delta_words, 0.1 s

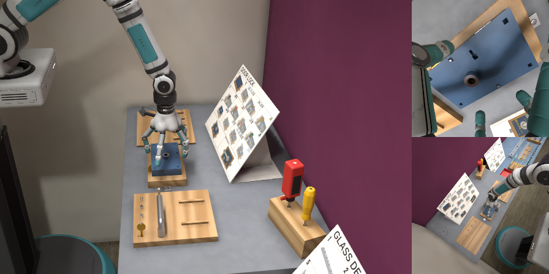R -118 807 1272, 1 100 0, 99 -1 11, 119, tips 0 -67 146, 113 -36 129, 40 54 147, -40 54 147, -113 -37 129. Base. Camera 1713, 1 51 86, 100 -2 0

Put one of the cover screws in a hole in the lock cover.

R left 7 down 1 near 19 cw 7 close 16t500509500i500500501m494493500r506493500l499500500 B500500500
